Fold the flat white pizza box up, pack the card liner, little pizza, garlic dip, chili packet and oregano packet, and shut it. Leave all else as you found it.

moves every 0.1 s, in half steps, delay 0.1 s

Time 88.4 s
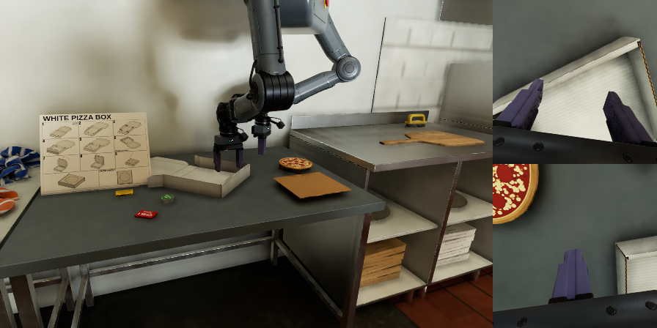C518 R518593573500600500462500407000e600501572 L485594523500600500415500447080e516513442

L509500500500464500500
L512498501500464500500
L511498499500464500500
L510500497500464500500
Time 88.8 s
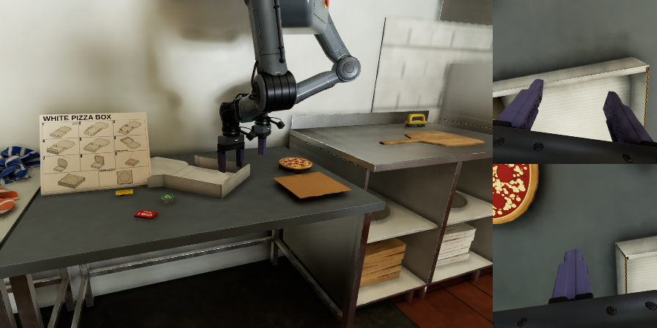C518 R518593573500600500462500407000e600501572 L487593523500600500434500425080e518513443

L511500499500464500500
L512500501500464500500
L510500502500472500500
hold
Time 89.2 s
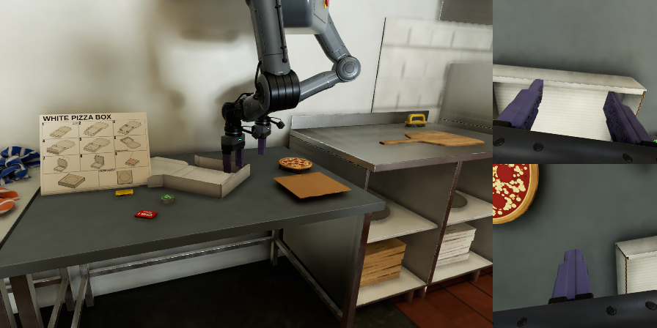C518 R518593573500600500462500407000e600501572 L489593522500600500457500410080e521513444

L500500500500498500500
hold
hold
B503500500
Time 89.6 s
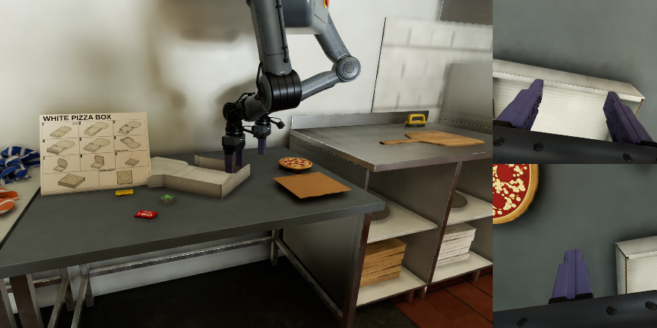C518 R518593573500600500462500407000e600501572 L490593523500600500462500407080e521513445

B511501500
B524503500
B536504500
R492500502 B546505500
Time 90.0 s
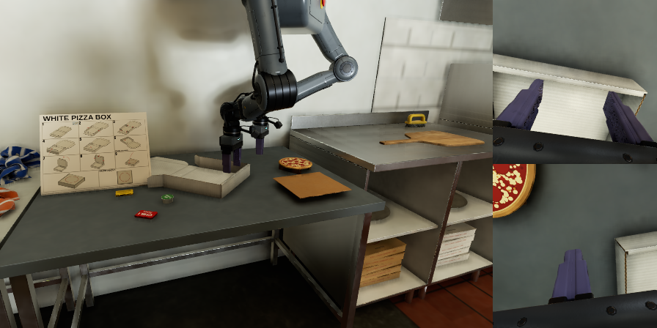C518 R514593575500600500462500407000e595501573 L486593524501600500462500407080e516513446

B553506500
B559507500
B562507500
B562507500
